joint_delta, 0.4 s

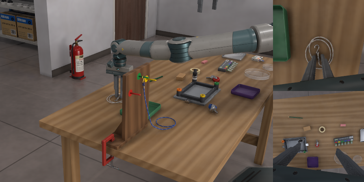R joints 120 8 -95 75 -61 97 -112, 601 31 408, 0 0 -100, 0 -100 0, 128. L joints 75 52 -81 48 85 -81 -68, 689 608 16, 0 -1 -100, 91 42 0, 18. Torso joints 686. Base. Camera -542 1711 764, 65 -65 -40, -70 -72 3

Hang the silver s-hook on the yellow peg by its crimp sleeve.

L496502500506497507504482 B500500500
